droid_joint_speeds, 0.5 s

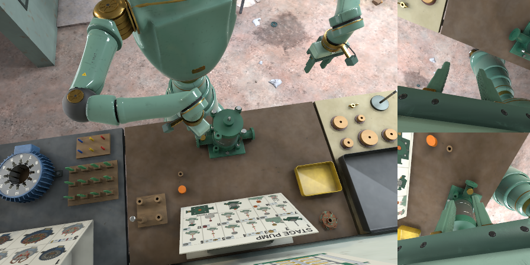R joints 100 36 -97 112 124 -102 -2, 420 -133 257, 0 0 -100, -95 -32 0, 32. L joints 87 73 -71 117 139 -127 -97, 388 356 315, -1 0 -100, -12 -99 0, 52. Torso joints 391. Base. Camera 727 -230 1078, -34 13 -93, 40 92 -2

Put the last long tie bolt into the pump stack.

[-0.23, 0.34, 0.21, -0.42, -0.06, -0.15, -1.32, 0.71, 0.00, 0.00, 0.00, 0.00, 0.00, 0.00, 0.00, 0.53, 0.000, 0.000, 0.000, 0.000]
